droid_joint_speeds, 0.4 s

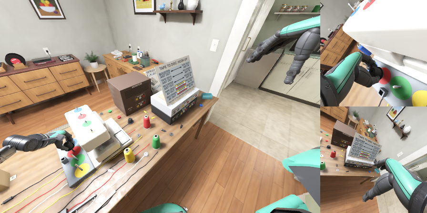R joints 75 124 -36 127 112 -69 15, 313 -404 545, 14 -1 -99, 99 0 14, 96, tips 15 -12 123, 21 106 124, 4 106 125, -13 107 122, -28 104 102. L joints 35 62 -48 86 53 -41 23, 537 380 104, 0 0 -100, -100 4 0, 26, tips 15 -25 125, 23 -65 125, 6 -67 125, -10 -43 56, -22 -41 51. Torso joints 330. Base. Head -15 38. Camera 104 -23 656, 73 -21 -65, -27 -96 1

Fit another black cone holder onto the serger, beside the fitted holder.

[0.00, 0.00, 0.01, 0.00, 0.00, -0.01, 0.00, 0.00, 0.000, 0.000, 0.000, 0.000, 0.000, 0.000, 0.000, 0.000, 0.000, 0.000, 0.000, 0.000, 0.000, 0.000, 0.000, 0.00, -0.13, -0.15, -0.24, -0.06, 0.20, -0.01, 0.88, 0.000, 0.000, 0.000, 0.000, 0.000, 0.000, 0.000, 0.000, 0.000, 0.000, 0.000, 0.000, 0.000, 0.000, 0.000, -0.002, 0.000, 0.000, 0.000, 0.00, 0.00]
